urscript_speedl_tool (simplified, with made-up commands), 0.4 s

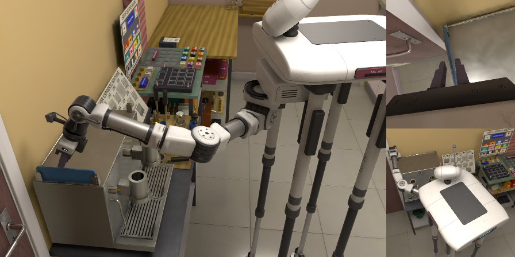R -415 780 932, -43 90 4, 12 1 99, 21. Base. Camera 1211, 0 57 82, 100 0 0

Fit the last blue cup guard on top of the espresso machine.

speedl(in_tool([-0.036, -0.001, -0.014, 0.01, 0.00, -0.01]), a=5)
rq_move(207)
set_base([0.000, 0.000, 0.000])
